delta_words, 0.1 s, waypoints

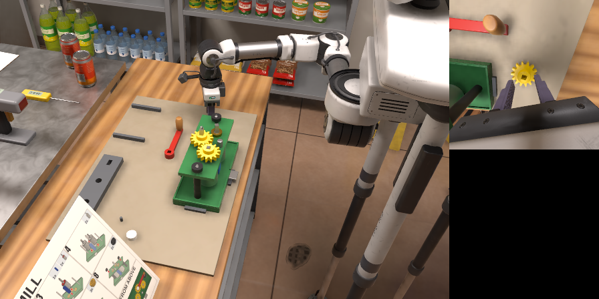R -22 876 1106, 0 100 -1, -13 1 99, 42. Base. Camera 938, 2 68 73, 100 -3 0

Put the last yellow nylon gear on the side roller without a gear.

R down 23 near 1 B500500500
